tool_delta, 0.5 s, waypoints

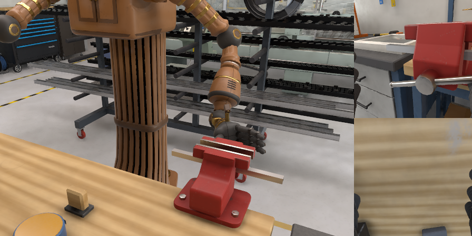R -764 261 830, 0 100 0, 89 0 -45, 126, tips 0 -75 145, 23 74 147, 0 74 147, -23 74 147. L 177 430 772, 8 -7 -99, -99 13 -9, 126, tips 0 77 144, 23 -74 147, 0 -74 147, -23 -74 147. Camera 495, 0 40 92, 100 0 0

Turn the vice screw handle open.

R500499500500500500500 L521414551499501499499t500502500
